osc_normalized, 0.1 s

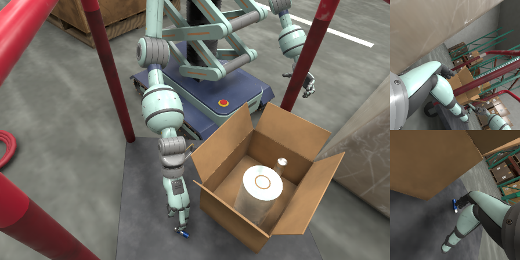R 512 -578 207, -12 -24 -96, 95 -31 -4, 96, tips 15 -12 123, 23 106 124, 6 106 126, -10 40 66. L 466 106 338, -11 -98 17, -99 11 3, 96, tips 15 12 123, 21 -106 124, 4 -106 125, -13 -107 122. Camera 777 -740 935, -49 45 -75, 66 75 1

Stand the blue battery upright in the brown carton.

[-0.006, -0.014, -0.014, -0.006, 0.005, 0.007, -1.00, 0.000, 0.000, 0.000, 0.000, 0.000, 0.000, 0.000, 0.000, 0.000, 0.000, 0.000, 0.000, 0.000, 0.000, 0.000, 0.000, 0.000, 0.000, -1.00, 0.000, 0.000, 0.000, 0.000, 0.000, 0.000, 0.000, 0.000, 0.000, 0.000, 0.000, 0.000]
